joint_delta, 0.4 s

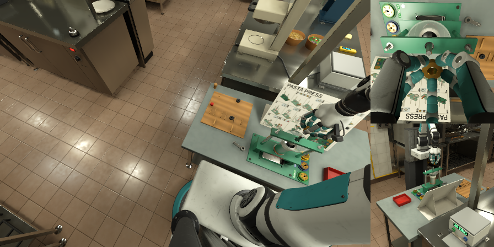R joints 21 5 118 0 56 -59, 463 -154 336, 1 0 -100, 79 61 1, 28, tips 0 -22 147, 21 -7 147, 13 18 147, -13 18 147, -21 -7 147. Torso joints 722. Base. Camera 0 212 890, 43 19 -88, 41 -91 0

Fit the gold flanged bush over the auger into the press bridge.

R511501511494493502485t500509496i487506494m492488493r508489494l512504494 B500500500
